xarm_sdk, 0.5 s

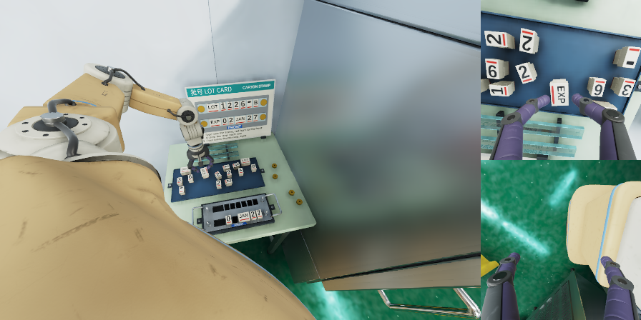R -3 -303 597, 0 0 -100, 0 100 0, 126, tips 0 -74 146, 0 74 147. L 280 496 906, 0 0 -100, -90 43 0, 34, tips 0 26 146, 0 -25 146. Base. Head 43 50. Camera 69 54 1524, 46 44 -77, 68 -73 0
right.set_servo_cartesian([-2.9, -303.2, 596.7, -179.9, -0.1, -180.0])
right.set_gripper_position(850)
right.move_thumb(0.0, -74.5, 146.1)
right.move_index(0.0, 73.7, 146.7)
left.set_servo_cartesian([279.8, 495.6, 905.6, -180.0, -0.1, -115.2])
left.set_gripper_position(232)
left.move_thumb(0.0, 25.7, 145.8)
left.move_index(0.0, -25.3, 146.3)
base.move(0.0, 0.0, 0.0)
head.move(43.2, 50.4)

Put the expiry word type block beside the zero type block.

right.set_servo_cartesian([-3.0, -303.2, 596.7, -179.9, -0.1, -180.0])
right.move_thumb(0.0, -74.4, 146.1)
right.move_index(0.0, 73.6, 146.8)
left.set_servo_cartesian([280.9, 491.9, 889.5, -180.0, -0.1, -115.2])
left.set_gripper_position(179)
left.move_thumb(0.0, 21.7, 145.8)
left.move_index(0.0, -21.3, 146.3)
base.move(0.1, 0.1, 0.0)
